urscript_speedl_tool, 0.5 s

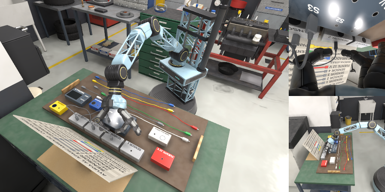R -118 625 413, -3 70 -72, 100 -5 -8, 23, tips 0 -24 158, 30 122 159, 0 22 160, -30 123 158. Base. Camera 704, 3 68 73, 100 -5 0

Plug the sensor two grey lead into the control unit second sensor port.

speedl(in_tool([-0.013, -0.050, -0.230, 0.11, 0.17, -0.21]), a=5)
rq_move(216)
set_thumb([0.000, 0.003, -0.001])
set_index([0.000, 0.000, 0.000])
set_middle([0.000, -0.002, 0.002])
set_ring([0.000, 0.000, 0.000])
set_base([0.000, 0.000, 0.000])
